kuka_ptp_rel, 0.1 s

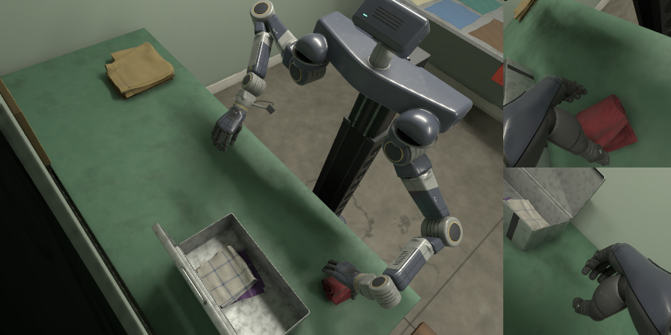R joints 96 91 -114 135 32 -29 55, 387 -242 1013, 24 9 -97, 93 26 26, 39, tips 15 20 124, 21 74 125, 4 74 126, -13 74 122, -27 77 109. L joints 85 53 -85 82 87 -97 -102, 352 356 870, 1 4 -100, 17 98 4, 96, tips 15 10 124, 21 -104 125, 4 -104 125, -13 -104 122, -28 -103 103. Torso joints 635. Base. Camera 934 405 2041, -43 -41 -80, -77 63 10

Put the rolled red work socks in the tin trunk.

R: GRIP(38.9)
L: PTP_REL {A1 -0.03, A2 -0.16, A3 -0.25, A4 -0.11, A5 -0.38, A6 0.27, A7 -0.08}
L: GRIP(94.9)
L: SET_thumb({thumb_x 0.0, thumb_y -1.0, thumb_z 0.3})
L: SET_index({index_x -0.1, index_y 1.0, index_z 0.6})
L: SET_ring({ring_x 0.0, ring_y 1.0, ring_z 0.0})
L: SET_little({little_x 0.1, little_y 1.2, little_z 0.7})
